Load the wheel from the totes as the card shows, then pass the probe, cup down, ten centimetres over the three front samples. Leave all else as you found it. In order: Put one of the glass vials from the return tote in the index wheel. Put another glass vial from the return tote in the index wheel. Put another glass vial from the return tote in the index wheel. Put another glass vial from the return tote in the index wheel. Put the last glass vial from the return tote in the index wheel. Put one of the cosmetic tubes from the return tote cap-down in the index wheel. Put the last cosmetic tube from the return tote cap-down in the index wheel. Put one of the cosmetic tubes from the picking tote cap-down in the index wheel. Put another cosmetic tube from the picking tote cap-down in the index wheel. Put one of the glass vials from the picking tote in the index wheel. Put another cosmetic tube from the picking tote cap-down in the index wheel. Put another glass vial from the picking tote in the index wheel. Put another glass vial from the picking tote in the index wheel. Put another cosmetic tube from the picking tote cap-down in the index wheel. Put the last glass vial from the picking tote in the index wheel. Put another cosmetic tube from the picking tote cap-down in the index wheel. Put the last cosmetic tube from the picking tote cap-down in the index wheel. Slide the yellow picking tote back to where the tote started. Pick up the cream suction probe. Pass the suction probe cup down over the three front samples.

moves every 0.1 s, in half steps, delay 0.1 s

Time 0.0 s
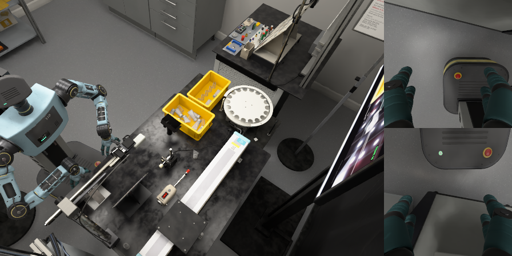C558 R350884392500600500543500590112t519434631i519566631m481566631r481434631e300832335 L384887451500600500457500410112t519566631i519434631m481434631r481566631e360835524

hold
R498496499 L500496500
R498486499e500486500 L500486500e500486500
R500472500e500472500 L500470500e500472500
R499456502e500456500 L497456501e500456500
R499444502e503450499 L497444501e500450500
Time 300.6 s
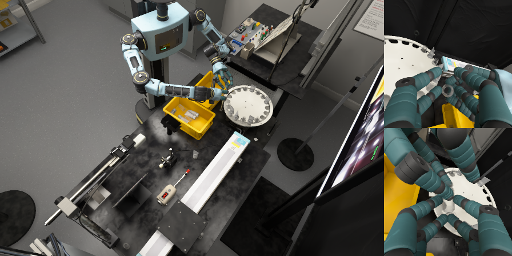C558 R558776482565559549576460448015t518485631i519516631m481505631r481493631e448748475 L562766491542537417434450444016t519516632i519483631m481483631r481518632e569788592

Lt500494500i500506500m500506500r500494500
Lt500494499i500506499m500500499r500500499
Lt500494500i500506500m500500499r500500499
Lt500495500i500505500
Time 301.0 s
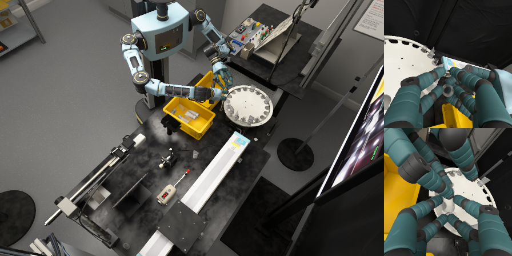C558 R558776482565559549576460448015t518485631i519516631m481505631r481493631e448748475 L562766491542537417434450444003t519509631i519490631m481484632r481516632e569788592

Lt500497500i500505500
Lt500498498i500504498m500506498r500494498
Lt500497498i500504497m500507498r500493498
Lt500496498i500505497m500508498r500492498
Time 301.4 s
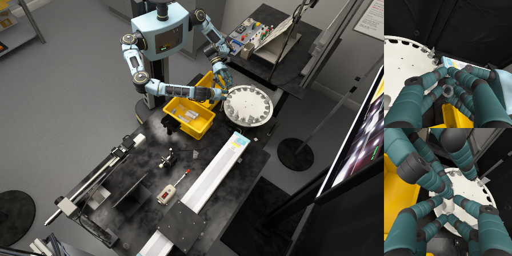C558 R558776482565559549576460448015t518485631i519516631m481505631r481493631e448748475 L562766491542537417434450444000t519506632i519492632m481484631r481516631e569788592

Li500505498
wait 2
Rt500501499i500498499m500498499r500502499
Rt499500500i500501500m500499500r500500499
Rt500498500i500502500m500502500r500498500 Li500505498
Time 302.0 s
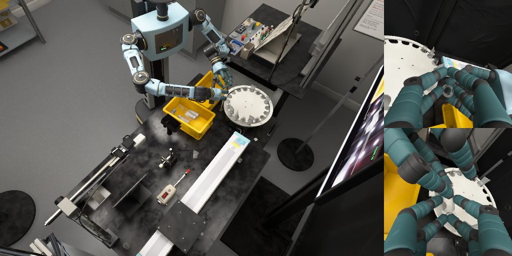C558 R558776482565559549576460448015t518485630i519516631m481506631r481493631e448748475 L562766491542537417434450444000t519505631i519492631m481485631r481515631e569788592

Rt500496500i500504500m500504500r500496500
Rt501491500i500508500m500514500r500487500 Lt500497499
Ri500505500m500515500
Rt500498501 Li500504498
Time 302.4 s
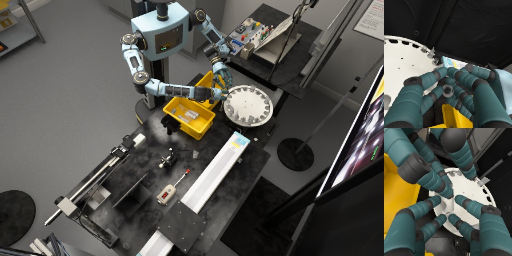C558 R558776482565559549576460448027t518478631i519521632m481513631r481485631e448748475 L562766491542537417434450444000t519505631i519493631m481485631r481515631e569788592

Ri500500499
R487492495499500502500 L498494508503502499500e496502498
R470480485498500504500t500501500 L499482515505502498500e494506495
R445478481498504513500 L503480517513508497500t500498499e486510488
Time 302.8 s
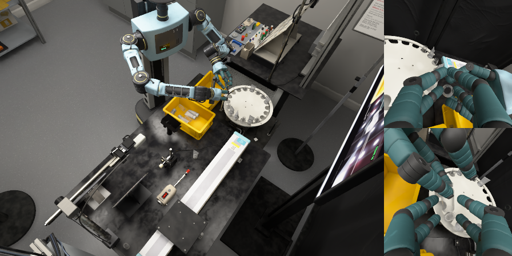C558 R558776482564559549576460448028t518478631i519522631m481522631r481479631e448748475 L562766491542537417434451444000t519505631i519492631m481485631r481515631e569788592

R422486486497506523500 L511488510523514494500e488504480
R398508498495512542500t500506500i500496500m500494500r500504500 L518506496540526491500e501484471
R379534513492516561500 L526522479558538487500
R367554525489520575500t500506500i500496500r500504500 L530532471569544483500
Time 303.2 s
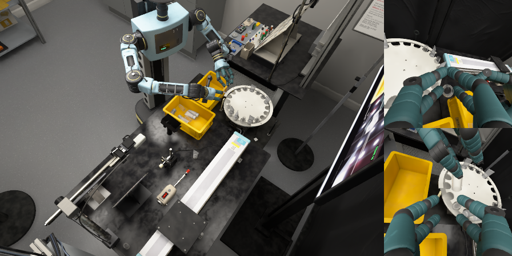C558 R546774479559567545578468446026t518479631i519522631m481521631r481479631e439743472 L564764493537547420428460444000t519505631i519492631m481485631r481515631e567789589

R359566532490522582500t500506500i500496501m500494500r500504501 L533536470571546484500
R356568533489522584500t500506500i500496501m500494500r500504501 L529542474563540487500
R357568531491522585500t500506500i500496500r500505500e487470503 L521554481550532489500
R374560528490518578500t500506500i500494500m500494500r500506500e498476504 L513562488533522492500
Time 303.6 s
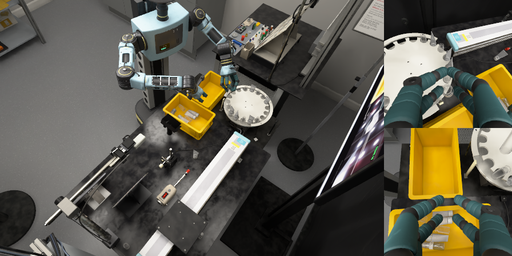C558 R518786484523591533576504435012t518488631i519516631m481513631r481485632e429735471 L570773487522576439410492456000t519505631i519492631m481485631r481515631e571777579

R401546524491514563500t500506500i500494500m500494500r500506500e507482504 L507564495
R434530516495510542500t500505500i500495500m500494500r500506500e508492502 L503552499507504499500
R466516510497504523500i500494500m500495500r500506500 L501530503
Ri500494500r500506500 Li500503498
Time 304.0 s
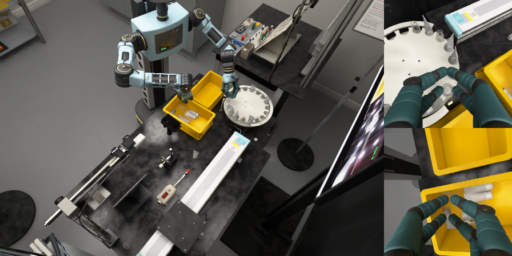C558 R502794487496596529565524428000t518494631i519511631m481507631r481490632e428733472 L571783486520582447407498463000t519505631i519492631m481485631r481515631e570778579

Ri500494500
Rt500504498i500495497m500494497r500505497
Rt500503499i500497498m500495498r500504498
Ri500497498
Rt500504499i500495498m500494498r500506498
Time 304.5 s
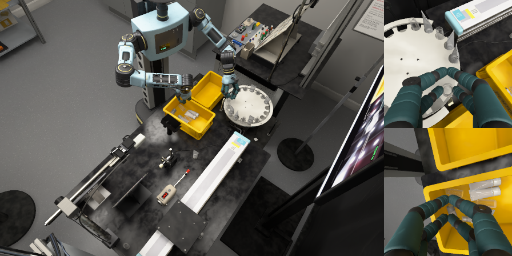C558 R501795488491595528564527428000t518496632i519508632m481506632r481493632e429733472 L571784486520582447407498462000t519505631i519492630m481485631r481515631e570778580

Rt500503498r500505498
Ri500496498m500495498
hold
Ri500494497m500494497r500506497
Rt500504499m500493497r500507497
R499506502t500503499m500494497r500506497 L499502502
R497524501i500495498 L499510502499500502500
R497548501 L499520502501500503500
R499576502 L500528504
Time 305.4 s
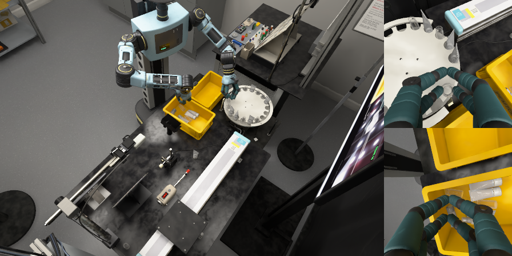C558 R501797487491595528564527428000t518496631i519508631m481505631r481493631e429734472 L571785486520582447407498462000t519505631i519492630m481485631r481515631e570778580

R499588502r500505497 L499530502
R499588502m500495497e514534498 L499532502
R499574502t500502498 L499526502
R499558502i500496498
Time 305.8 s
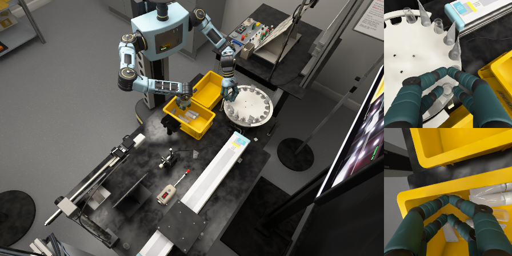C558 R501812487491595529564528429000t518496631i519508631m481505631r481493631e431740471 L571791486519583447407497462000t519505631i519492630m481485631r481515631e570781582

R494540499r500505498 Lt500499499i500503499
R481522488 Lt500505500i500497500m500503499r500497499
R475498483t500501499i500497498m500497498r500504498 Lt500513500i500490500m500498499r500503499
R479468485t500495500i500503499m500504499r500497499 Lt500516501i500486501m500495500r500505500
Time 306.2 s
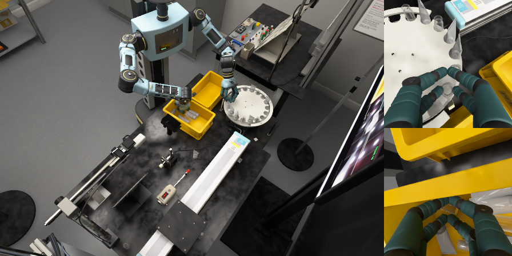C558 R499819486491595529564527428000t518495630i519508631m481505631r481493631e431743471 L571792486519583447407497462000t519508631i519491630m481484631r481515631e569782582

R488440492500502500500t500487501i500511500m500513500r500489500 Lt500512500i500489501m500495500r500505500
R496412498501504503500t500484501i500514501m500516501r500485501e490464502 L499500502m500496500
R499404502502510505500m500513501r500486501e498458504 L498490504t500501500i500498500m500498500
R499414502503520513500t500494500i500506500r500492500 L500464504
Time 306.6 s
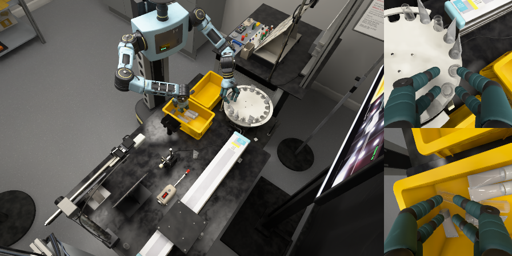C558 R497808485491595529563528427020t518482631i519518631m481517631r481483631e427740471 L571792486519583447407497462026t519521631i519479631m481480631r481520631e569782582

R498438504504528518500i500502500r500497500 L504438511498504499500
R499464502506530519500m500501500r500501500 L510418525494512499500t500499500i500501500
R499482502506534519500t500501500m500499500r500501500 L517416551487524495500e533480541
R500490504507542526500m500499500 L530426587479538492500e543494593
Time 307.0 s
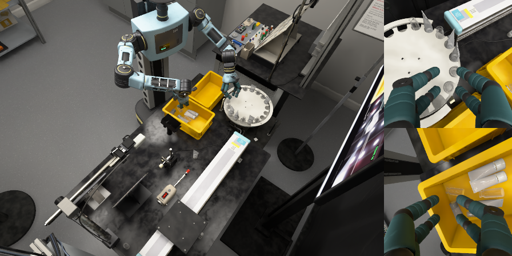C558 R497798485488594533548535419027t518478631i519521631m481522631r481478631e428734472 L572782488517582445406497466025t519521631i519479631m481479631r481521631e571779581

R499492506507550530500i500499500r500501500 L536442606476546490500
R500492504508552533500 L536460603478544491500
R498494504506548532500 L527472576483534494500
R497494501504542529500 L514484543
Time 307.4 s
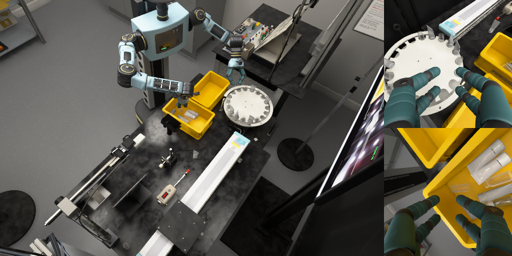C558 R497796485482589542516544412025t518479631i519521631m481521631r481479631e431734472 L577772505506572431400500491024t519520631i519480631m481479631r481521631e577779600

R497496501504538529500
R497494501503546535500 L500500504500502500500
R497492501503550539500e529494505 L497500501
R499492502502544537500
